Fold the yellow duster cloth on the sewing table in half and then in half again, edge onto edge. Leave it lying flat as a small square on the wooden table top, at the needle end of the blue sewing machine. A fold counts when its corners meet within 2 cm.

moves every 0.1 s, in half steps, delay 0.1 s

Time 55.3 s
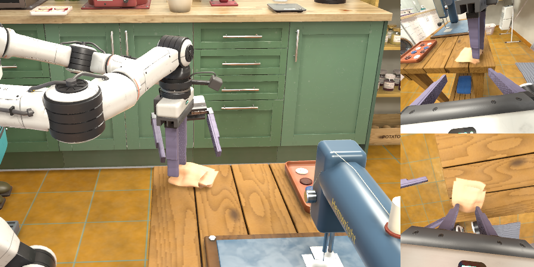C523 R487626493500600499476500403050e451566427 L495630517520550416403501477128e412591602

R516506497
R516504497
R514504495
R512502497
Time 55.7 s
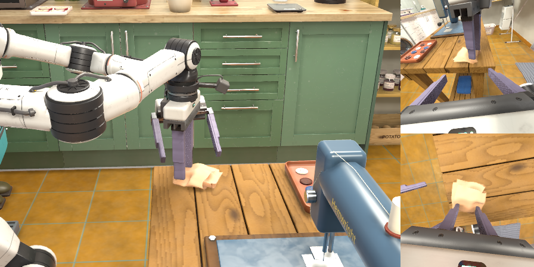C523 R491628492500600500476500403050e451566429 L495630517520550416403501477128e412591602

R508502499
R504502498
hold
hold
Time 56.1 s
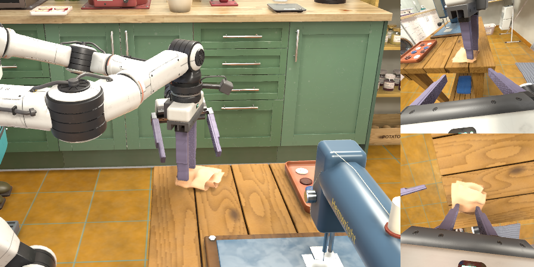C523 R492628491500600500476500403050e451566429 L495630517520550416403501477128e412591602

hold
R502504500
R504510500
R504516500
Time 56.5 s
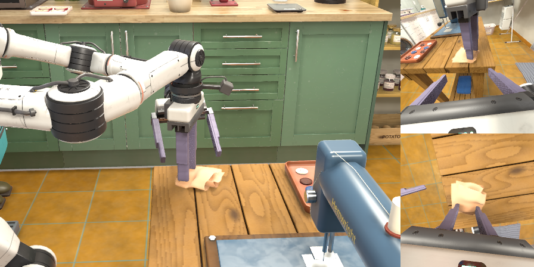C523 R493629491500600500476500403050e451567429 L495630517520550416403501477128e412591602

R504518498
R506518499
R506518497
R506518497
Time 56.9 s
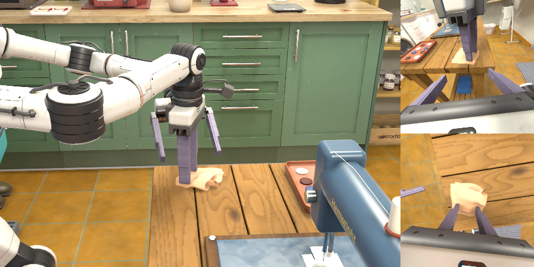C523 R493630491500600500477500403050e451567429 L494629517520550416403501477128e412591602

R506516497
R506514497
R506514497
R506514497
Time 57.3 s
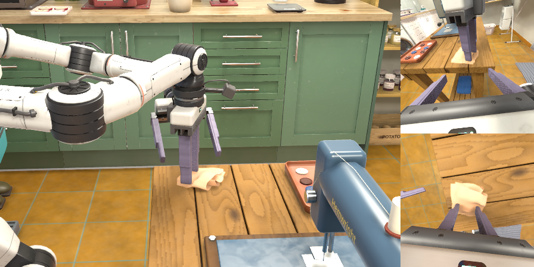C523 R494630491500600500477500403050e451567430 L495630517520550416403501477128e412591602

hold
R504514496
hold
hold
R502502498500500500500
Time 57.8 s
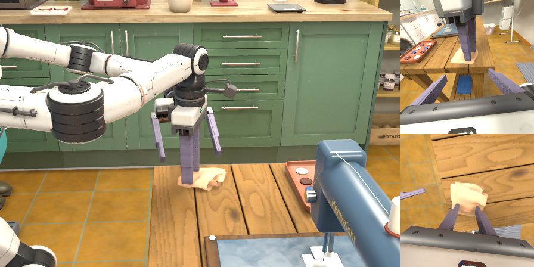C523 R495630491500600500477500403050e451567430 L495630517520550416403501477128e412591602

R502498496
R502482496
R500464498
R500460500
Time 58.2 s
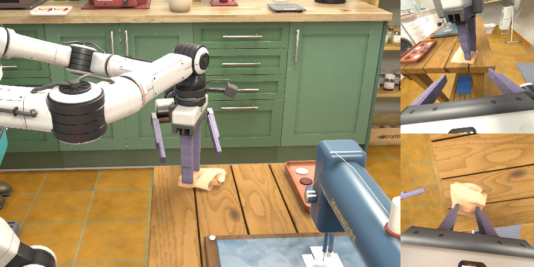C523 R495628491500600500477500403050e451567429 L495630517520550416403501477128e412591602

R500468500498500500500
R502482500
hold
hold
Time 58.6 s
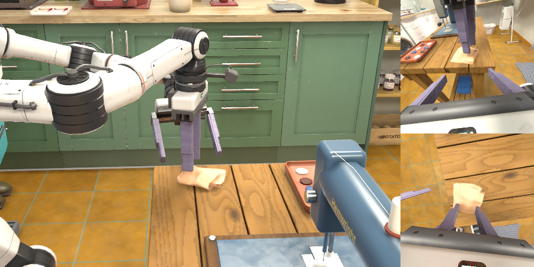C523 R495622491500600500477500403050e452563430 L495630517520550416403501477128e412591602

hold
R508498499500494498489
R520496496502488496481
R539496493503480494500
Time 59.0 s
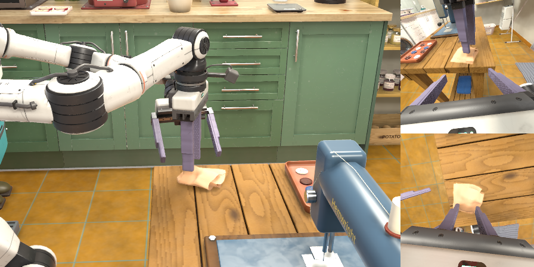C523 R496621490501600500480500402050e452563430 L495630517520550416403501477128e412591602

R551498490501472492476
R555506491501468490500
R553512490503470492500
R543514490503476494500
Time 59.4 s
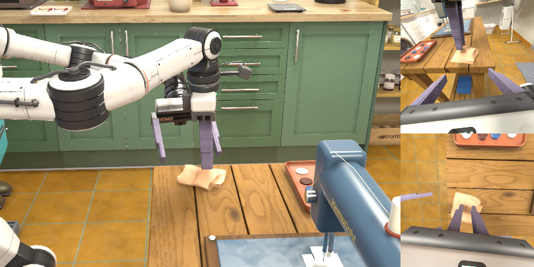C523 R505621489506600502497502400025e452563432 L495630517520550416403501477128e412591602

R529510492500484496500
R514506497500492496500
hold
R500500500500500500500
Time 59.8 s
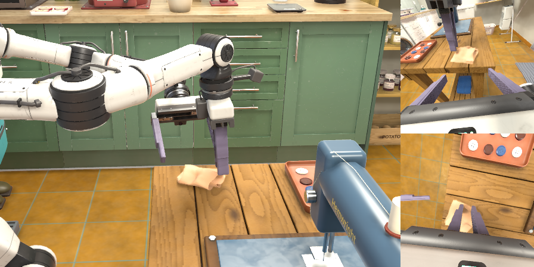C523 R512624487508600504510503401025e452564434 L495630517520550416403501477128e412591602

hold
hold
R500508500
R500514500
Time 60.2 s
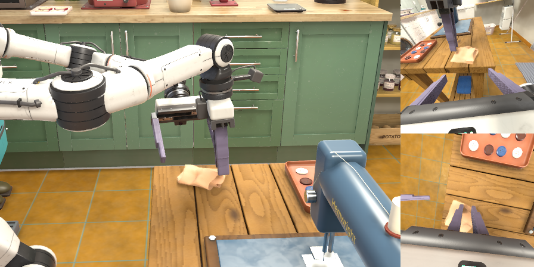C523 R512624487508600504511503401025e452564434 L495630517520550416403501477128e412591602

R500520500
R502522500
R502520500
R500516500
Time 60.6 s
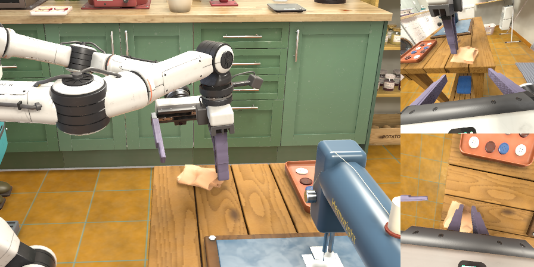C523 R512627487508600504510503401025e452565434 L495630517520550416403501477128e412591602

R500512500
R500508500
hold
hold
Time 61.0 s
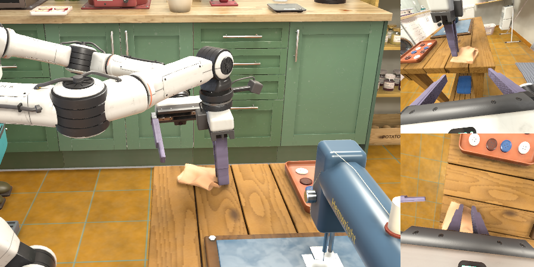C523 R512630487508600504510503401025e452566434 L495630517520550416403501477128e412591602

R500506500500500500504
R500506502
R500506504500500500508
R499506506
R500508504500500500504
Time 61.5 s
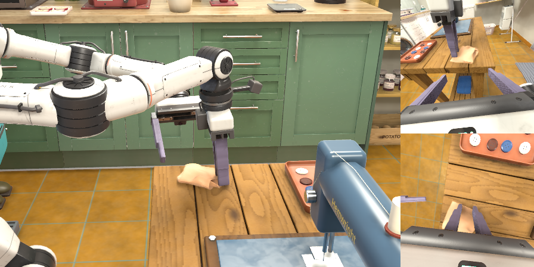C523 R512630488508600504510503401033e452567434 L495630517520550416403501477128e412591602

R500508504
R500508504500500500504
R499506506
R500506504
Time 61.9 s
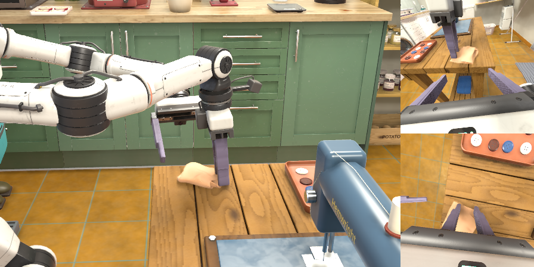C523 R512630489509600503510503401041e452566435 L495630517520550416403501477128e412591602

R500506504
hold
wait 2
R502506500500498500500
R504508498500496500500
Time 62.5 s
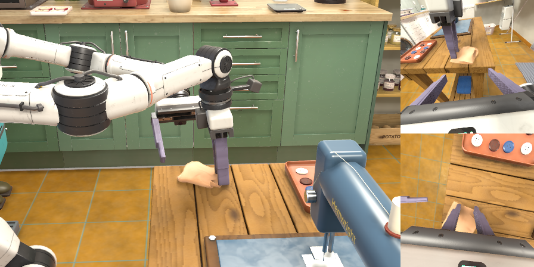C523 R512630489509600503510502401041e452566435 L495630517520550416403501477128e412591602

R511506493500494500500
R517506487500490500500
R521508484500486500500
R522506482500486500500
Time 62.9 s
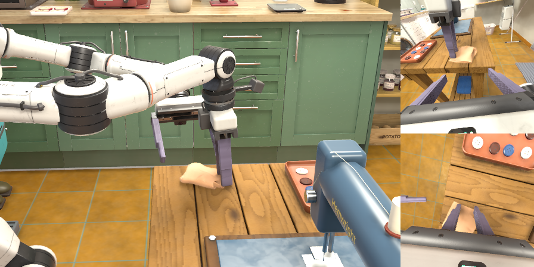C523 R514630488508600504515502401040e452566436 L495630517520550416403501477128e412591602

R524506480500486500500
R524506480500486500500
R522506482500486500500
R521506484500486500500
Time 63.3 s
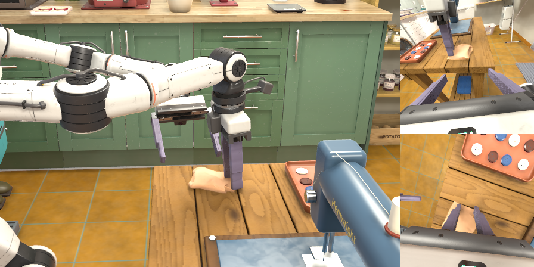C523 R519630484508600505526503403040e452566438 L495630517520550416403501477128e412591602

R519506486500488500500
R515506487500492498500
R509506493500496498500
hold
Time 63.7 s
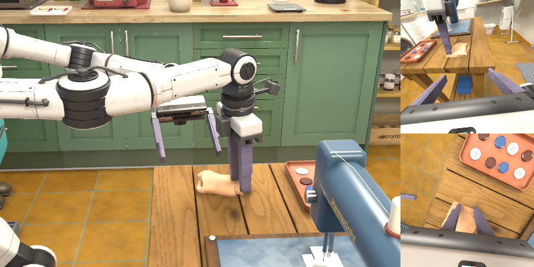C523 R522630482507600506534503406040e452566440 L495630517520550416403501477128e412591602

R502506498
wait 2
R500498500
R500492498
R498478498
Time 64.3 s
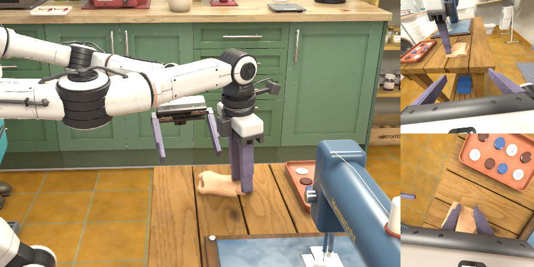C523 R523629481508600506534503406041e452566440 L495630517520550416403501477128e412591602

R494464499500500500506
R488454499
R478454498500506502514
R464462497498516502500
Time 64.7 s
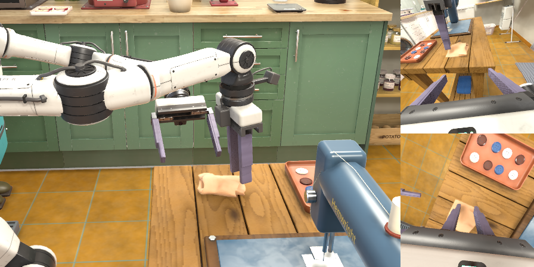C523 R521623481508600506534503406041e452562438 L495630517520550416403501477128e412591602

R450476498496522504512
R442486497496528504500
R442490495498530504500
R452494496498524504500
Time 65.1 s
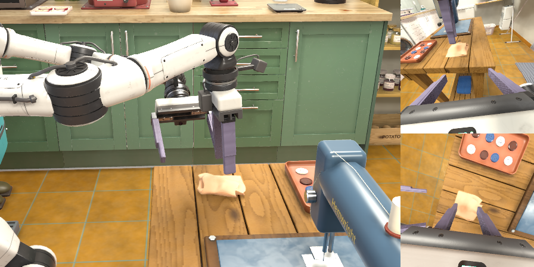C523 R512617480507600502519501402060e451560430 L495630517520550416403501477128e412591602

R468496497498516504500
R484498501
hold
hold
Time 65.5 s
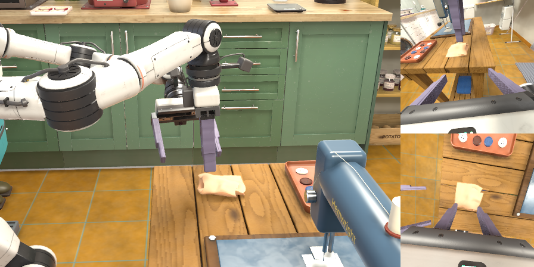C523 R504615480506600500506499400060e450560425 L495630517520550416403501477128e412591602

R500500500
L502502500
L510506501
L520512502
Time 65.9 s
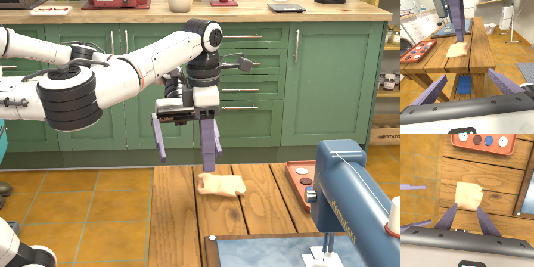C523 R504615480505600500506499400060e450560425 L496630517520550416403501477128e412592601

L534518503
L540522501
L536518501
L526514502
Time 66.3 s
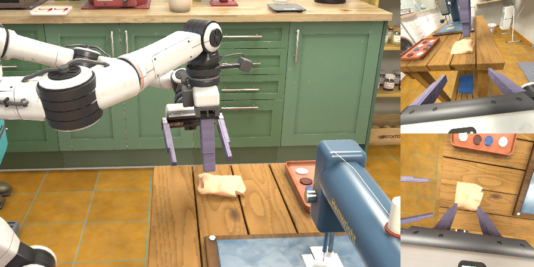C523 R504615480505600500506499400060e450560425 L502634517520550415403500478128e416592594

L514508501
hold
hold
hold
R492494495500500500511 L494500503500496500500
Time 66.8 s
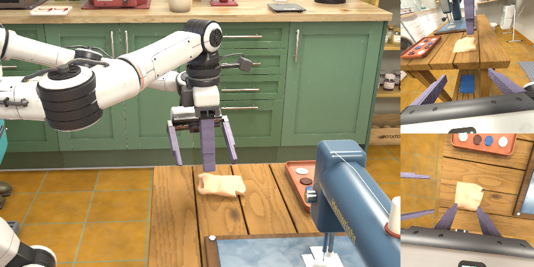C523 R504615480505600500506499400060e450560425 L505635517520550416403501477128e418592589

R481486488500500502523 L485500507500490500500
R466472479 L473500514500484500500
R454464472502500504534 L461500515500480500500
R447458465 L452500518500476500500e443496581
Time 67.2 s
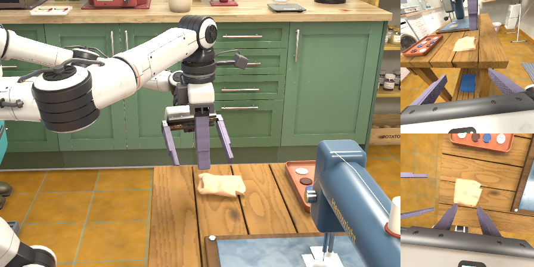C523 R500612477505600500506499400066e449559421 L502635519526550417404501471128e413594598

R445456465500502504512 L450498518500474500500
R445456467499502506500e480472458 L452498516500476500500
R448460469499500506500e477470460 L457498512498480500500
R460470474e481476468 L467496509498484502500
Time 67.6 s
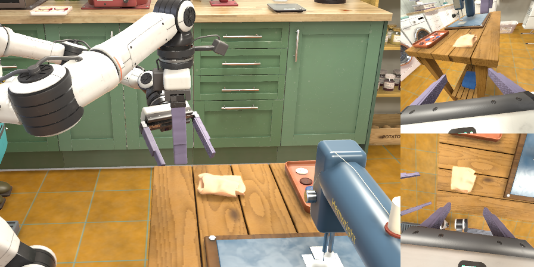C523 R487602469502600501505500400100e444553408 L490635523543550425413501451128e399590616

R475482484500500504500e487482483 L477498506500490502500
R489492493 L488500503500496500500
hold
hold
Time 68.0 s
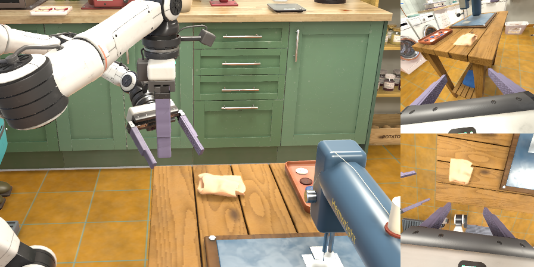C523 R482598466500600501505501400100e442551406 L486635524548550428416501445128e396588620

hold
hold
hold
hold
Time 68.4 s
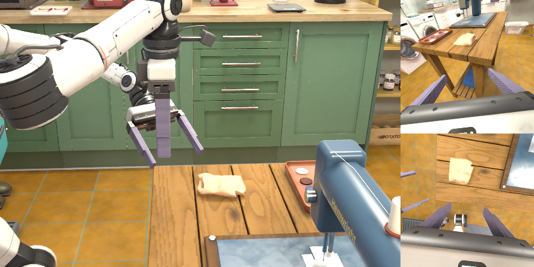C523 R482598466500600500505500400100e442551406 L486635524548550428416501445128e396588620

hold
hold
hold
hold
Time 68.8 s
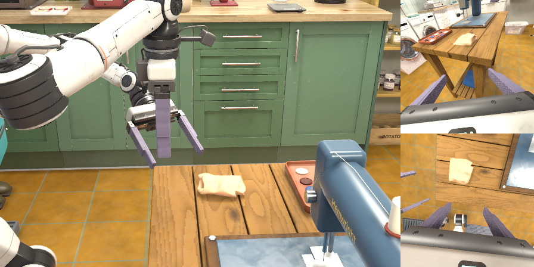C523 R482598466500600500505500400100e442551406 L486635524548550428416501445128e396588620

hold
hold
hold
hold
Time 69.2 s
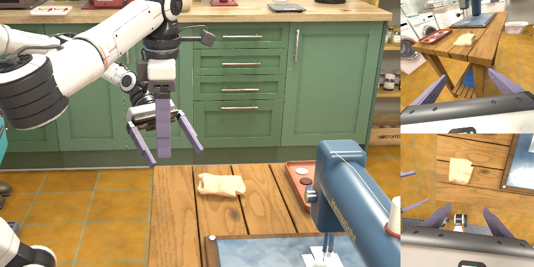C523 R482598466500600500505500400100e442551406 L486635524548550428416501445128e396588620

done
